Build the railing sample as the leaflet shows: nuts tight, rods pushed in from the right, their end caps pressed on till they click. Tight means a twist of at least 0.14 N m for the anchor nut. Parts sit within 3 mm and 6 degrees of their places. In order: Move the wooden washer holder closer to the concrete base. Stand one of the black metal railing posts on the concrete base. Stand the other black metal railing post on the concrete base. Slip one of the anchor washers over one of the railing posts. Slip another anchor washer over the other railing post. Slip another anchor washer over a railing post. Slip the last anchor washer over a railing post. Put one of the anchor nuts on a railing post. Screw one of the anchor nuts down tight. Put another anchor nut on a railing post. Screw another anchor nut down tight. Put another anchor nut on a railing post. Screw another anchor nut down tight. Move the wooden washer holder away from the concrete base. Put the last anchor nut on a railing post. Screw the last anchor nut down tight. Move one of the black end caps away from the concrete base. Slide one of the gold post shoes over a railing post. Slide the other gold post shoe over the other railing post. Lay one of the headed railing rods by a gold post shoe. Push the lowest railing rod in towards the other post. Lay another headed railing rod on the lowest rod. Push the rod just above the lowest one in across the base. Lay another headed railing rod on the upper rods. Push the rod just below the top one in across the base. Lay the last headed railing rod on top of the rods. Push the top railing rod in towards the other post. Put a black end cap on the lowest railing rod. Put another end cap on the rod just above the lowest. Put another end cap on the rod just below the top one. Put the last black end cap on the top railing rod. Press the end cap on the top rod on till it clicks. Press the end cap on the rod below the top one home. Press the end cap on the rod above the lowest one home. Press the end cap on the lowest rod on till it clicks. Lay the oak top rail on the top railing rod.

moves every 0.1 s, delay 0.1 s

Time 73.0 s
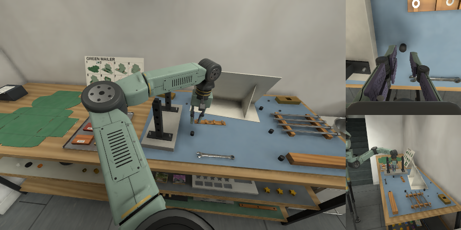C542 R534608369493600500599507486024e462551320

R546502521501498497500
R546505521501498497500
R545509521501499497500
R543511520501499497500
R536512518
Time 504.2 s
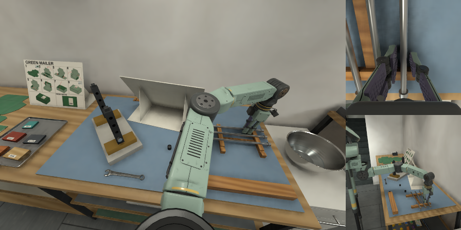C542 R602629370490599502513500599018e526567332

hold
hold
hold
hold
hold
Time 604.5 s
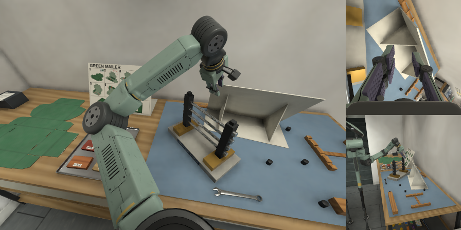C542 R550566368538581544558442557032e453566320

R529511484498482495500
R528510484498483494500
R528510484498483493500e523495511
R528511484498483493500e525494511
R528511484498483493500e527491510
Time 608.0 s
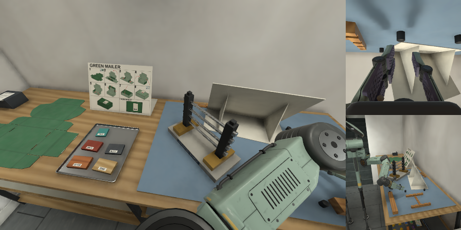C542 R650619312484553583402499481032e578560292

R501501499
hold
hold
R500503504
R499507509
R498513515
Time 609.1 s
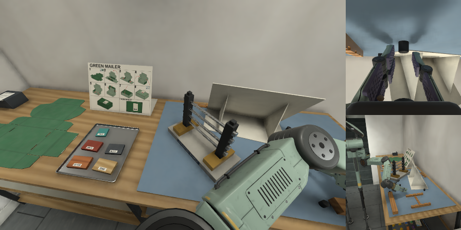C542 R649627320484553583402500481032e577565295

hold
hold
R500500500500500500468
hold
hold
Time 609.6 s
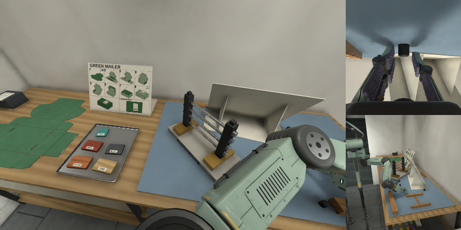C542 R649628322484553583402500481031e577566296

hold
hold
hold
hold
hold
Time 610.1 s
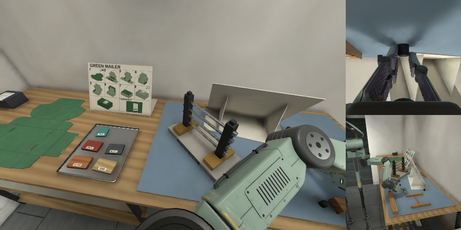C542 R649628322484553583402500481019e577566296

hold
hold
R500492500
R497483500499500500500
R487474503494500499500
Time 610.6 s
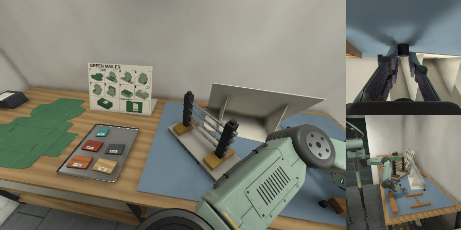C542 R649627322484553583402500481018e577565296

R475469507489501498500
R466466510485502498500
R460466511483502498500
R459467513483500498500
R458467515484499498500
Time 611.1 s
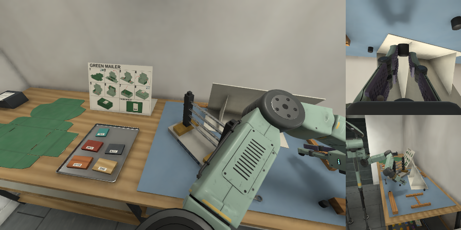C542 R635611325489570571401500485018e558549311

R459469515485499497500
R458468517486498497500
R457468519486497497500
R458470519487497496500
R457471520488497496500
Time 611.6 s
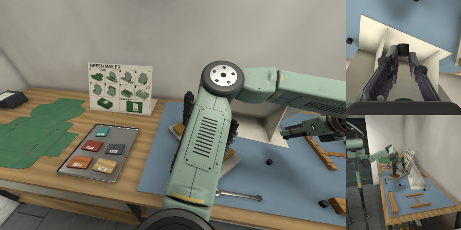C542 R612593334493587549402502483018e528539322

R457472521489496496500
R457473523489495496500
R458474524490495495500
R458475525491495495500
R457476526491495495500
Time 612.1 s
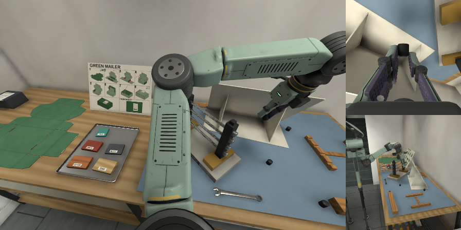C542 R591579344498595532403506476018e501536325

R458478527491496495500
R458480528492496495500
R457482529493495495500
R457483530493495495500
R458486530492495495500e481509499
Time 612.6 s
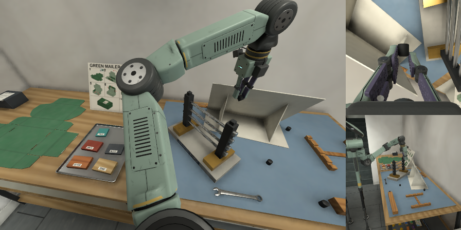C542 R565565361507599515407512465018e482539323

R456489531492495495500
R457493531493496495500
R457496532493496495500
R457502532493496496500
R457509532493496496500
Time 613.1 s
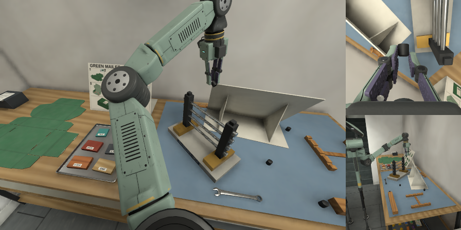C542 R541560378517599501412516456018e473543323

R459518529492497496500
R461526526492497496500e498510504
R466535520492497497500e496513503
R471542513491498497500e495516504
R478548506490499497500e493518503
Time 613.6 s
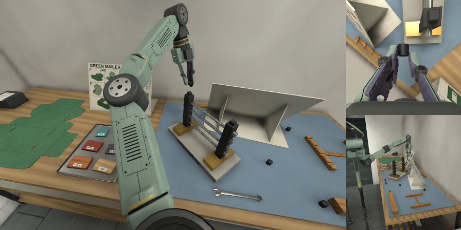C542 R519571393526596486416515448018e472549325

R484551501490499498500e492519502
R488552495489499499500e492521501
R492552490488499499500e493520502
R496546489489500499500e496519502
R498540488490500500500
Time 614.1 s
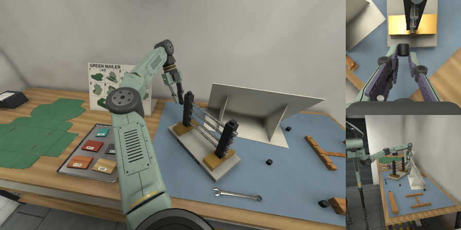C542 R511599392530590468418507444018e468560326

R499530491492500500500
R500518494495500500500
R500509497
R500504499
hold
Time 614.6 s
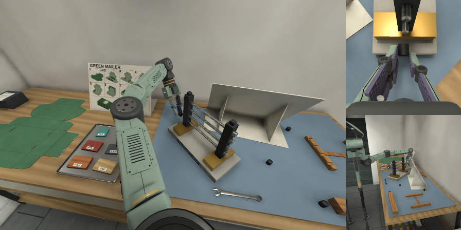C542 R510614388530585457418500443018e467568327

hold
hold
R501496497500499501500
R502494493
R503494492
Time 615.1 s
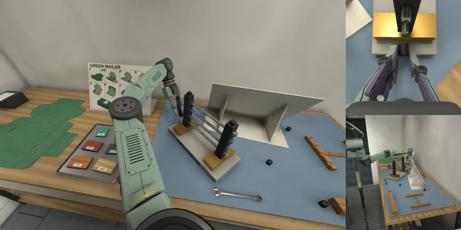C542 R510613387530585457418500443018e467567327

R503496493499499500500
R503498496
hold
R500500499
hold
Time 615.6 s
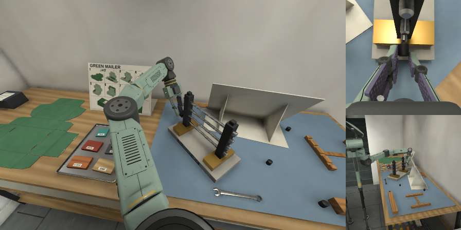C542 R511612384530585457419499442018e464566326

hold
hold
R501501499
R502501498
hold
R501499499
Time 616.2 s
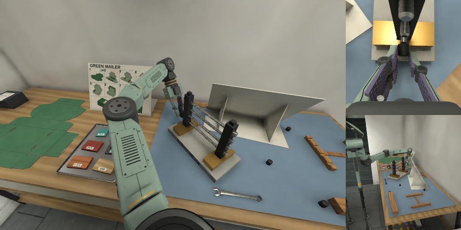C542 R512612384530585457419499442018e463567325

R500499499
R500500499
R500501499
R501501499
R502500500
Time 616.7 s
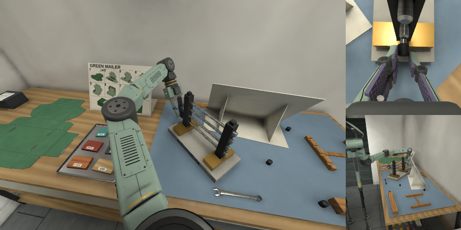C542 R512612383530585457419499442018e463566325

hold
R501500499
R501500497
R502500497
R502500498
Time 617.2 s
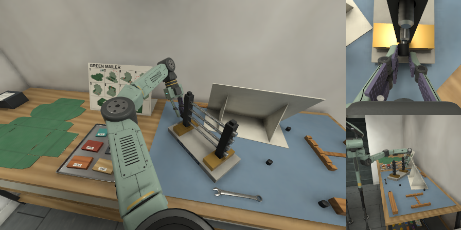C542 R513612382530585457419499442018e462566325

R501502499
R500503499
R500503500
R499502501
R499501502
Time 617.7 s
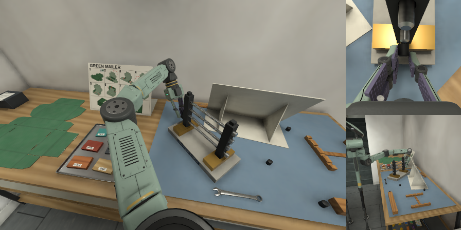C542 R513613382530585457419499442018e462567325

hold
hold
hold
hold
R496498504
R493497507
